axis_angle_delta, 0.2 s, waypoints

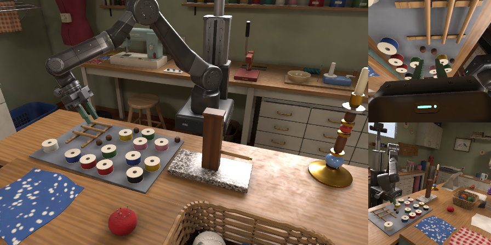R 493 -355 110, -1 46 -89, -100 0 2, 28. Base. Camera 1212 255 570, -84 -27 -48, -31 95 0

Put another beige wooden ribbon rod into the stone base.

position: -0.3 -3.4 -2.2; rotation: 0.90 -0.14 -0.42 7.1
base: 0.0 0.0 0.0
